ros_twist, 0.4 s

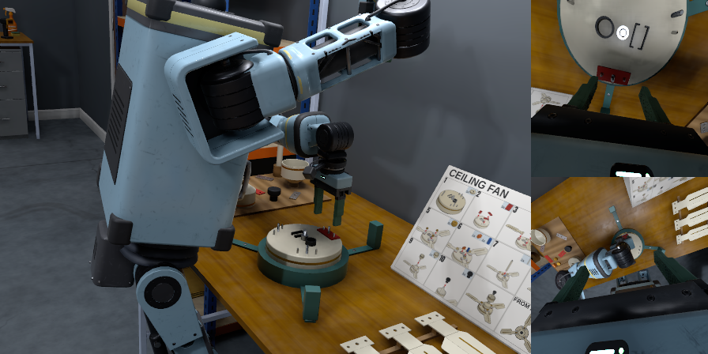R 432 14 531, 0 0 -100, 0 -100 0, 110. L 361 17 121, 2 0 -100, -18 98 0, 70. Base. Camera -259 -1112 668, 34 88 -34, 94 -34 6

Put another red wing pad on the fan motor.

right_twist: {linear: {x: 0.000, y: 0.000, z: 0.000}, angular: {x: 0.00, y: 0.00, z: 0.00}}
right_gripper: {position: 0.110}
left_twist: {linear: {x: -0.016, y: 0.214, z: 0.035}, angular: {x: -0.01, y: 0.00, z: 0.02}}
left_gripper: {position: 0.067}
cmd_vel: {linear: {x: 0.000, y: 0.000}, angular: {z: 0.000}}
